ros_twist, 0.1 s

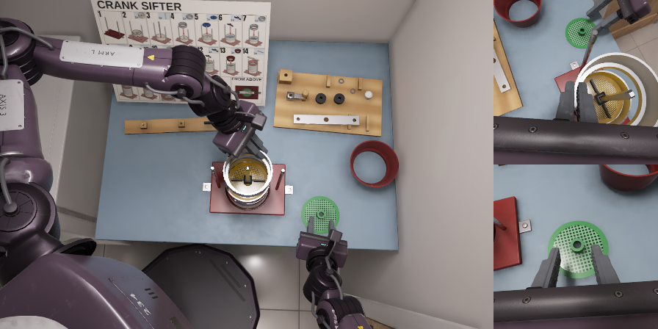R 481 -63 52, 56 43 -71, 60 -80 -1, 40. L 460 151 203, 17 -55 -82, -96 -29 0, 4. Base. Camera 272 -22 1109, 16 18 -97, 75 -66 0

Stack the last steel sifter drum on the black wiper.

right_twist: {linear: {x: 0.000, y: 0.000, z: 0.000}, angular: {x: 0.00, y: 0.00, z: 0.00}}
right_gripper: {position: 0.040}
left_twist: {linear: {x: -0.005, y: -0.003, z: -0.030}, angular: {x: 0.00, y: 0.00, z: 0.00}}
left_gripper: {position: 0.000}
cmd_vel: {linear: {x: 0.000, y: 0.000}, angular: {z: 0.00}}
